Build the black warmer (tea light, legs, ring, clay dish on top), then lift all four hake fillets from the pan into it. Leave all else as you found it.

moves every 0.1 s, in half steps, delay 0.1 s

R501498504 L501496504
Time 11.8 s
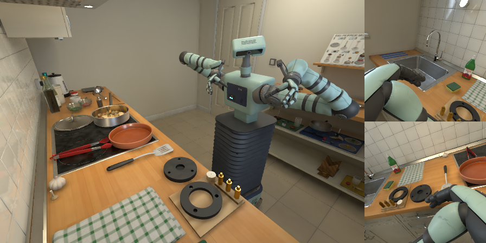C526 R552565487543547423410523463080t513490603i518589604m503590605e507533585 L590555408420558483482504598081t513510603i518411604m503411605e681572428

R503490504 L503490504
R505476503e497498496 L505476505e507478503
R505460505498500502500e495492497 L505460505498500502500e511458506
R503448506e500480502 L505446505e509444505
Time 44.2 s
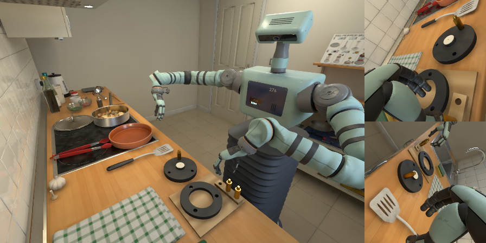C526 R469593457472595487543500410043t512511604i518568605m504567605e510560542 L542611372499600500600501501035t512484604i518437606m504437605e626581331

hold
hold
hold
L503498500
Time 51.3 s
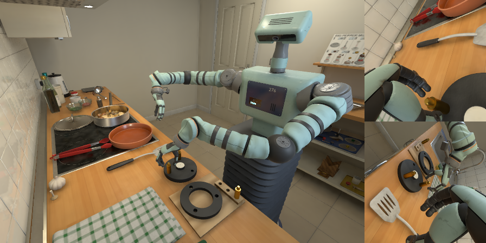C526 R468593457472595487543500410043t512511604i518568605m504567605e510560542 L486618394500600500600500501035t512484604i517437605m503437605e578580364

L563452468
L584474456
L593490451
L596496451
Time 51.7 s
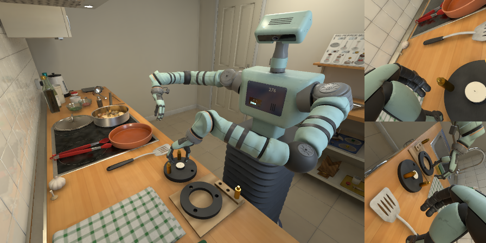C526 R468593457472595487543500410043t512511604i518568605m504567605e510560542 L500610387499600500600501501035t512484604i517437605m503437605e586580353

L596500451500500497500
L596500451
L596498451
L596498451
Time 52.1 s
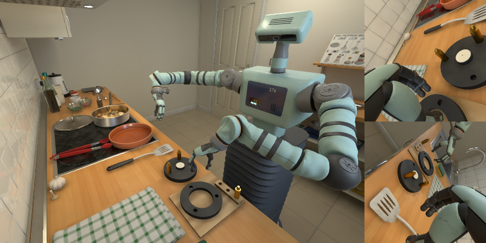C526 R468593457472595487543500410043t512511604i518568605m504567605e510560542 L521610376499600499600501501035t512484604i517437605m503437605e604582339

L596498451
L595500453
L588500457e594490478
L571498464
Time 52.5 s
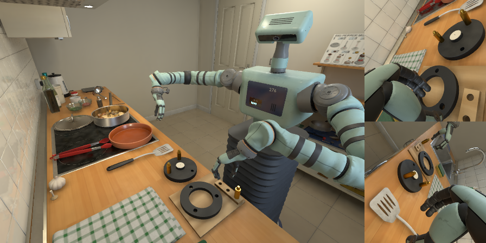C526 R468593457472595487543500410043t512511604i518568605m504567605e510560542 L541610366499600500600501501035t512484604i517437605m503437605e625580331

L549498474
L526498486
hold
L502498501
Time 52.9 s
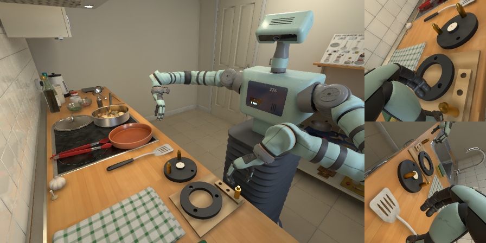C526 R469593457472595487543500410043t512511604i518568605m504567605e509560541 L549610361500600500600500501035t512484604i517437605m503437605e638578328

hold
L502502501
L503516500501500498500
L503530500
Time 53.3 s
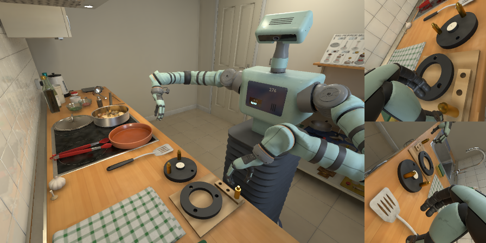C526 R468593457472595487543500410043t512511604i518568605m504567605e509560541 L549611361500600500600500501035t512484604i517437605m503437605e638578329

L503534503
L502532501
L503530500
L503524500
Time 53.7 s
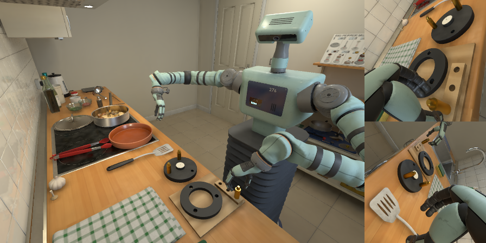C526 R468593457472595487543500410043t512511604i518568605m504567605e509560541 L549619361501600500600499501035t512484604i517437605m503437605e639582330

L502512501
hold
L503498500
hold
Lt501496500i500503500m500503500
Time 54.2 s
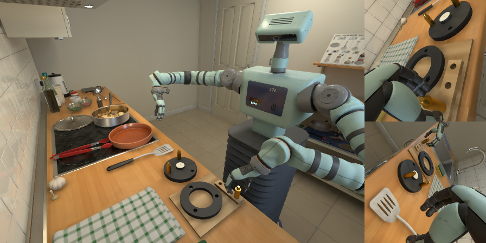C526 R468593457472595487543500410043t512511604i518568605m504567605e510560541 L549622361501600500600499501035t512484604i517437605m503437605e640584331

Lt501490500i500509500m500509500
Lt500488500i500511500m500511500
Lt500492500
Lt500496499i500502500m500501500
Lt501493498i500504499m500501499
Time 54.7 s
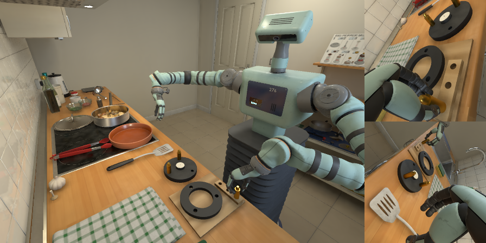C526 R468593457472595487543500410043t512511604i518568605m504567605e509560541 L549622361501600500600499501015t513474605i517447605m503447605e640584331

L502490501t501492497i500504498m500502499
L502468501i500505498m500503499
L498448506t500496499i500503499
L483440520
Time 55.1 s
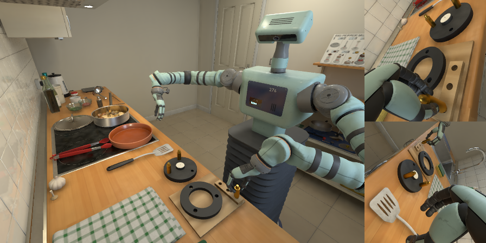C526 R468593457472595487543500410043t512511604i518568605m504567605e509560541 L549619361501600500600499501013t513472604i518448605m503446605e639583330

L464448535t500495499i500503499
L443470553t500494498i500504499
L429488568t500493498m500503499
L425496573e395520538
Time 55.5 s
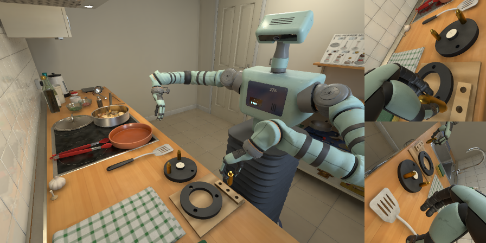C526 R469593457472595487543500410043t512511604i518568605m504567605e509560541 L541610369501600500600499501013t513473604i518448605m503447605e626579330

L425496573
L425496573
L427500571i499504499
L432508565
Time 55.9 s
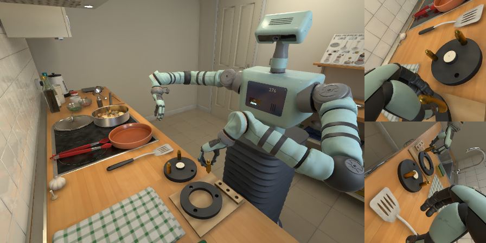C526 R468593457472595487543500410043t512511604i518568605m504567605e510560541 L524609385501600500600499501013t513472604i518448605m503447605e604582339

L445518553
L469532532
L489534512
L500520500
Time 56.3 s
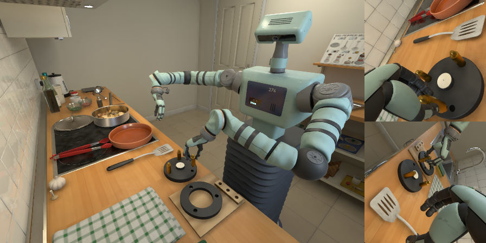C526 R468593457472595487543500410043t512511604i518568605m504567605e510560542 L512613396502600500600498501013t513472604i517448605m503447605e591584349

L503504500
hold
hold
L504498501500500503500
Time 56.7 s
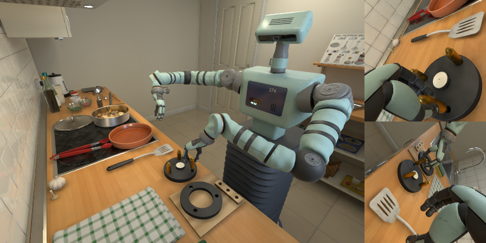C526 R468593457472595487543500410043t512511604i518568605m504567605e510560542 L511617396501600500600499501013t513472604i517448605m503447605e592586350

L509500502498500511500
L510502504497500516500
L509504502496500510500
L506504500498498506500
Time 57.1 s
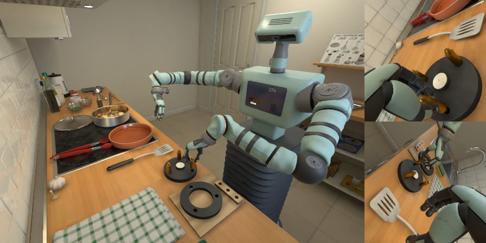C526 R468593457472595487543500410043t512511604i518568605m504567605e510560542 L512618397494600499600506501013t513472604i517448605m503447605e594588350

L503506500
L503508500
L503508500
L503506500
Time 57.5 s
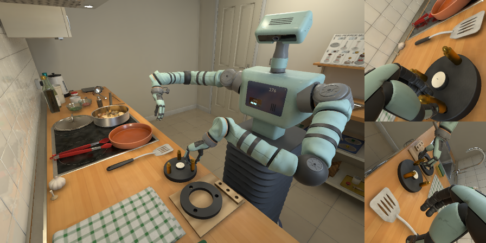C526 R468593457472595487543500410043t512511604i518568605m504567605e510560541 L512620397492600498600508501013t513472604i517448605m503447605e595590350

L503504500
L503504500
Lm501504499
hold
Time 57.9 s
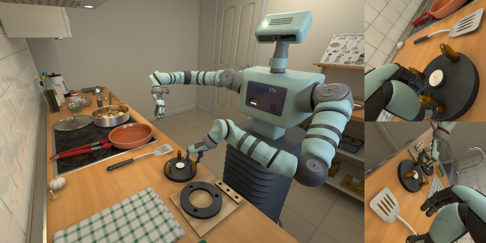C526 R468593457472595487543500410043t512511604i518568605m504567605e510560541 L512622397492600498600508501013t513472604i517448605m503447605e596591351

hold
Lt500496499i500503499m500502499
R503494500 Lt500499500i500501500m500501500
R503492500 L504494498t500501500i500499500m500499500
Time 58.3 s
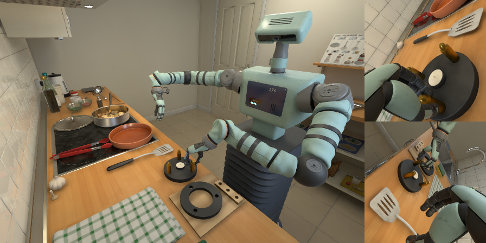C526 R468593457472595487543500410043t512511604i518568605m504567605e510560542 L512622397492600498600508501013t513473604i517448605m503447605e596591351

Lt500501500i500498500m500498500
R504494498 L503492500t500502500i500497500m500498500
R507494495 L503488500t500502500i500497500m500497500
R515500476501496498500 L503470500t500507500i500493500m500494500
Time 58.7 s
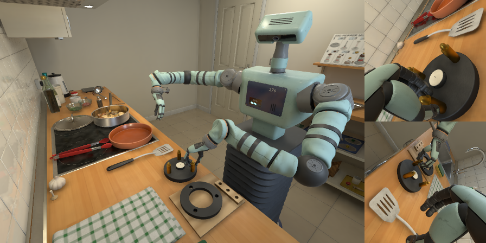C526 R468593457472595487543500410043t512511604i518568605m504567605e509560541 L512621397492600498600508501017t513475604i517446605m503445605e596591351

R524508452503494497500 L504450495500504500500t500513500i500488500m500489500
R534514428503490497500 L511446475497514500500m500490500
R542518412503488497500 L518456452494522500500t500508500
R548518403504488495500 L522476439494530500500i500497500
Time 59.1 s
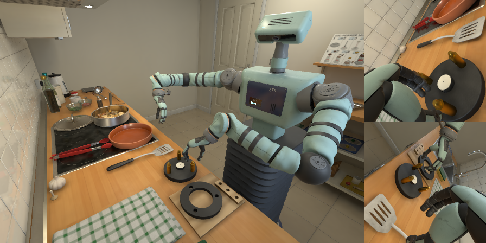C526 R473595447474596487547500412043t512511604i518568605m504567605e505563535 L513613395492600497600508497038t513485604i517435605m503435605e595586347

R549518402502486494500 L524494433493534499500
R548518403502486494500 L525504432493534499500
R546518405502488494500 L525504432493534499500
R545518406502488494500 L525504432493536499500
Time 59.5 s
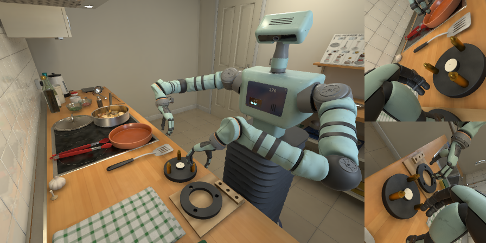C526 R483600426480597487556501417043t512511604i518568605m504567605e499569517 L517611381491599494596507472044t512489604i517432605m503432605e605581338

R546518405503488497500 L525504432493536499500
R546520405503488497500 L524504433493536499500
R545520406501490496500 L524506433493536499500
R545522406500494497500 L524504433492534501500
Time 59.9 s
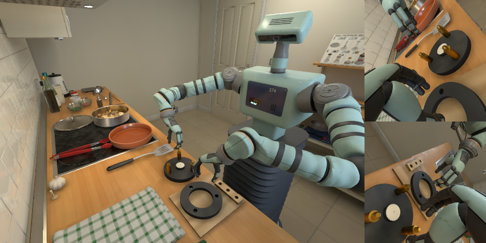C526 R492605405485598489563501422043t512511604i518568605m504567605e497573496 L522613366489599492585505447044t512489604i517432605m503432605e614578333

R545522406500496500500 L523504438492532501500
R545524409 L519502448493528499500
R542524412 L516502461494522498500
R535520427497500500500 L507500480496512499500
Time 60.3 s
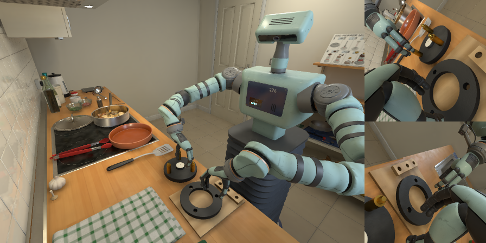C526 R502611384487599490566501425043t512511604i518568605m504567605e501576475 L527614352487599490570502429044t512489604i517432605m503432605e619577331

R526514449
R513506476 L502498504
R504498495
L502496504500500500500
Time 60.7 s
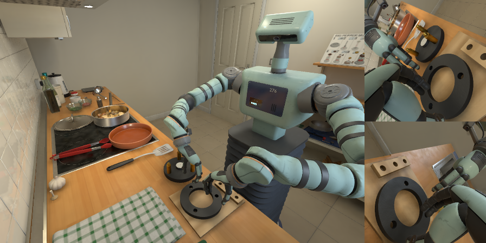C526 R508615371487599489566501425043t512511604i518568605m504567605e507577464 L528615348487599489566500425044t512489604i517432605m503432605e619577331

L500496503
hold
hold
R499498504 L500498503
R498498506 L499498504
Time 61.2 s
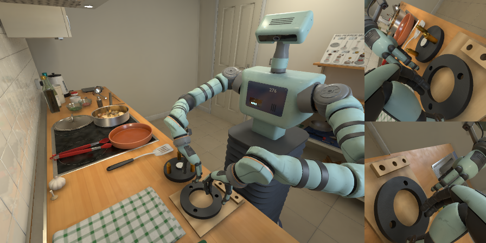C526 R508614371487598489566500425043t512511604i518568605m504567605e507577464 L528615349487599489566500425044t512489604i517432605m503432605e619577331

L500496506
hold
L500496503
hold
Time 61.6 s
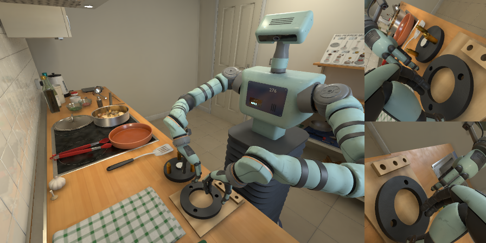C526 R507615372487598489566500425043t512511604i518568605m504567605e506577464 L527615349487599489566500425044t512489604i517432605m503432605e619577331

R502508504 L502510504
R503530505 L503530505
R505544507 L502544507
R505550507 L500550506
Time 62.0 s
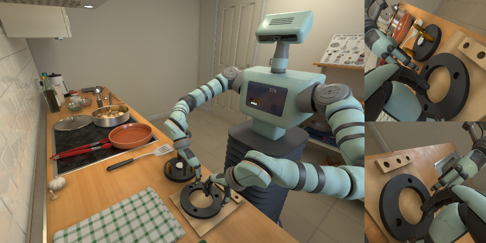C526 R507619372487598489566500425043t512511604i518568605m504567605e507579464 L527619350487599489566500425044t512489604i517432605m503432605e619579332

R503546505498500499500 L502548504
R502540504 L500540503
R500526503 L503526503
R502510501 L503508503
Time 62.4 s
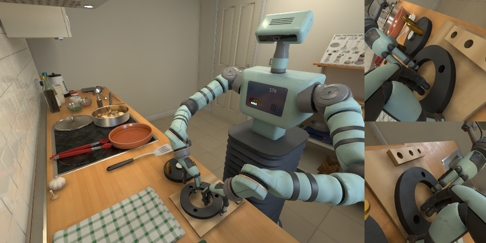C526 R508629372487598488566499425043t512511604i518568605m504567605e509585465 L527630350487599489566500425044t512489604i517432605m503432605e619584334

hold
hold
L500498503
Rt501506500i500494500m500495500 Lt500494500i500506500m500506500
Rt501512500i500489500m500489500 Lt500488500i500511500m500512500
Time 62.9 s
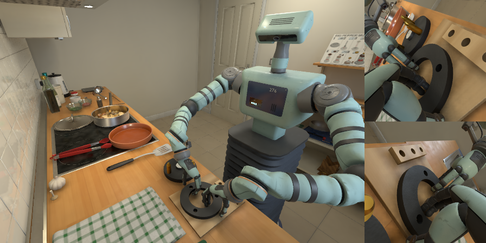C526 R508630372487598488566500425043t512511604i518568605m504567605e510585465 L528630350487599489566500425044t512489604i517432605m503432605e619585334

Rt500512500i500488500m500489500 Lt500488500i500512500m500512500
Rt500504500i500498500m500499500 Lt500496500i500502500m500501500
Rt501511497i500494498m500498498 Lt501487497i500506498m500503498
Rt502522493i499487496m500494498 Lt503476492i500513496m501507496
Rt503527490i499483494m500491497 Lt503473490i500517495m501509496
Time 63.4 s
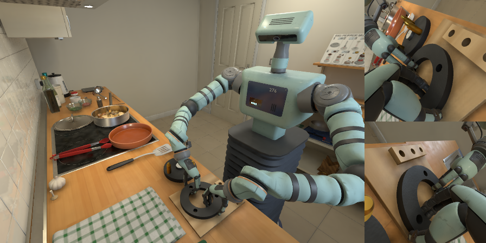C526 R508630372487598488566500425027t513520604i518559605m503561605e510585465 L527631350487599489566500425028t513480604i518440605m503440605e619585334

Lt503472489i499519494m500512496
R503486503t503528490i500481494m500489497 L502484504
R503466503 L502466504
R502444504 L500446503
R503430505 L500430506
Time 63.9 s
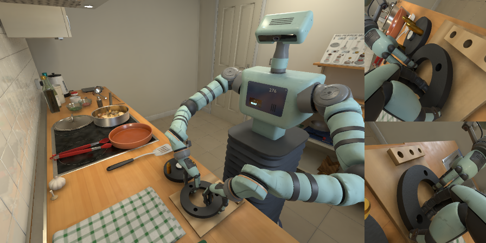C526 R508629372487598488566500425026t513521604i518559605m503560605e509584465 L528629350487599489566500425026t513479604i517441605m503440605e619584334

R500426516500504500500 L497424513499504502500
R495428530500508500500 L487428524499508502500
R488442550500516500500 L474440541500514500500
R481462574500524500500 L461460559500522500500
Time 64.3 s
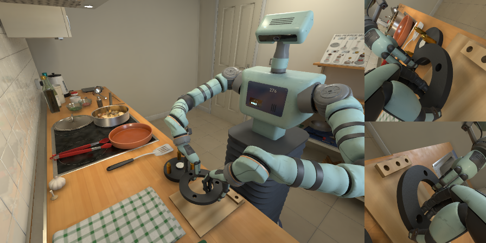C526 R507614375486598489564500423026t513521604i518559605m503560605e505578468 L526614352486598489564500423026t512479604i517441605m503440605e617577332

R476478591501528498500 L451478574500528500500
R477490596501528498500 L449488580500530500500
R477494596498530499500 L449492583499530502500
R478494595500532500500 L449494583499530502500
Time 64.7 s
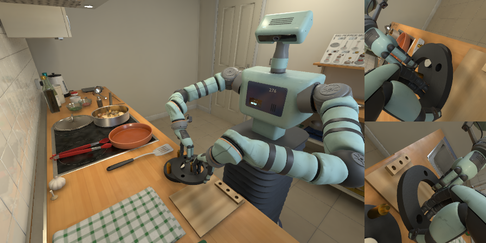C526 R502609393484598492547500412026t513520604i518558605m503559605e499576488 L516609366485599492547500412026t512479604i517442605m503440605e602575337

R480494589501530498500 L453494578499528502500
R483496581501526498500 L455494572500526500500
R487504563500520500500 L467502556500520500500
R494516537500512500500 L482516532500512503500
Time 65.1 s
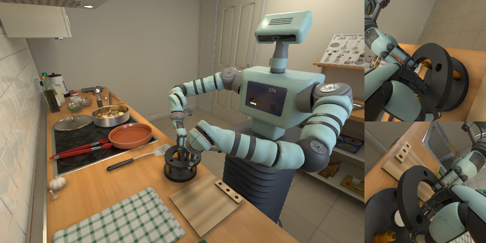C526 R497609412483598495527500404026t513520604i518558605m503559605e498574508 L504609383484599495526500404026t512479604i517442605m503441605e586573349

R500518516500506500500 L495516512
Rt501527489i499483494 L502506501
L504498498500500500500
hold
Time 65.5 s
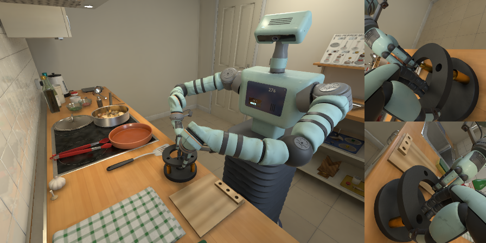C526 R495613417483598496521499402026t513521604i518559605m503559605e500575514 L501613388483598496521500402026t512479604i517442605m503440605e582575354

L504492501
hold
hold
R507494498 L507492498
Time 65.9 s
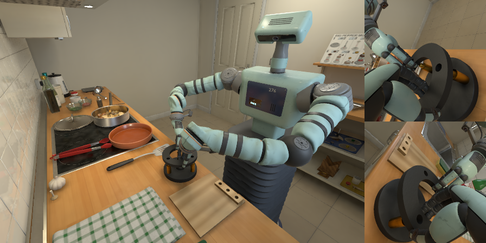C526 R495613417483598496521499402026t513521604i517559605m503559605e500575514 L501613388483599496520500402026t512479604i517442605m503440605e582575354

L508492497
hold
hold
hold
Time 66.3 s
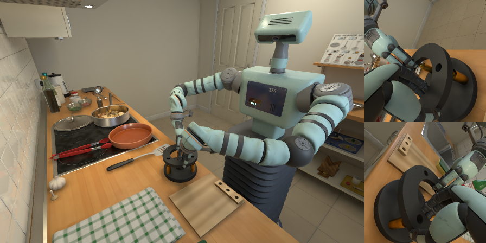C526 R496613417483598496521499402026t513521604i517559605m503559605e500575514 L502613388483599496520500402026t512479604i517442605m503440605e583575354

hold
R504498498 L504498498
R504504498 L504504498
R504506498 L506506500
R504504501 L506504500
